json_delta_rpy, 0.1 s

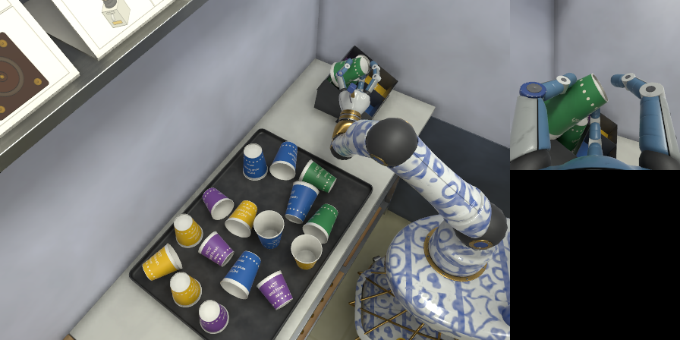R 346 -449 269, -13 -94 31, -93 1 -37, 59, tips 0 -40 147, 30 18 146, -33 19 147. Base. Camera 439 492 1111, 16 -54 -83, -98 -17 -7

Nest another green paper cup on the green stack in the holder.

{"arm": {"position": {"x": -7.3, "y": -15.4, "z": 5.2}, "rotation": {"roll": 0.7, "pitch": 9.9, "yaw": -1.3}, "grip": 0.41}}
